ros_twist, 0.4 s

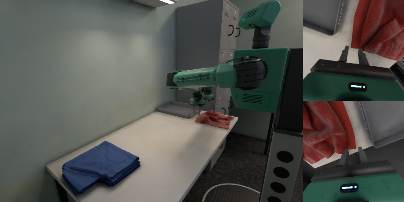R 432 -431 68, 0 0 -100, 95 -30 0, 32. L 440 -190 74, 0 0 -100, -99 -14 0, 31. Base. Camera 0 1029 572, 57 -77 -29, -81 -58 -4

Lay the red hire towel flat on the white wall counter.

right_twist: {linear: {x: 0.003, y: -0.002, z: -0.013}, angular: {x: 0.00, y: 0.00, z: -0.02}}
right_gripper: {position: 0.032}
left_twist: {linear: {x: 0.000, y: -0.005, z: -0.019}, angular: {x: 0.00, y: 0.00, z: 0.00}}
left_gripper: {position: 0.031}
cmd_vel: {linear: {x: 0.000, y: 0.000}, angular: {z: 0.000}}
